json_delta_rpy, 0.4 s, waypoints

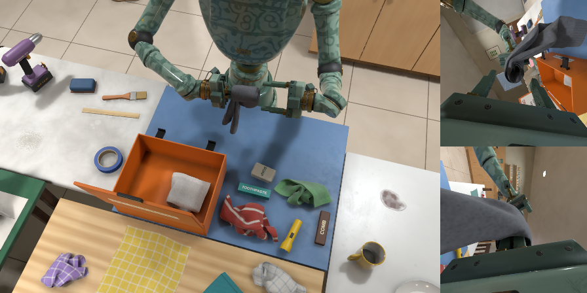R 422 71 321, 0 99 14, -26 -14 96, 3. L 424 135 333, 0 -99 -14, 58 12 -81, 72. Base. Camera 1177 200 1368, -46 -14 -88, -25 97 -2

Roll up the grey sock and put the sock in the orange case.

{"right": {"position": {"x": 0.0, "y": 0.0, "z": 0.1}, "rotation": {"roll": 0.0, "pitch": 0.1, "yaw": 0.0}, "grip": 0.00}, "left": {"position": {"x": 0.0, "y": -24.8, "z": -3.9}, "rotation": {"roll": 0.1, "pitch": 0.2, "yaw": 0.0}, "grip": 0.65}, "base": {"forward": -0.5, "left": -0.4, "turn_left": 0.0}}
